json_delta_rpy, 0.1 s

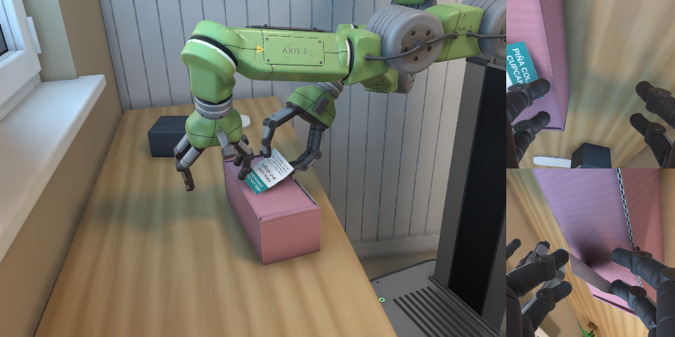R 560 54 938, 68 11 -73, -71 34 -61, 40, tips 18 -28 147, 18 28 146, -18 29 147, -18 -28 147. L 687 43 934, -1 -33 -94, 100 -5 1, 82, tips 18 51 146, 18 -47 147, -18 -50 146, -18 50 146. Base. Camera 871 774 1326, -30 -84 -46, -93 36 -6

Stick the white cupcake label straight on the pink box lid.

{"right": {"position": {"x": 1.2, "y": -1.1, "z": -0.3}, "rotation": {"roll": 1.7, "pitch": 0.3, "yaw": -1.1}}, "left": {"position": {"x": -1.8, "y": 0.9, "z": 0.6}, "rotation": {"roll": 3.4, "pitch": 0.8, "yaw": -0.4}, "grip": 0.67}}
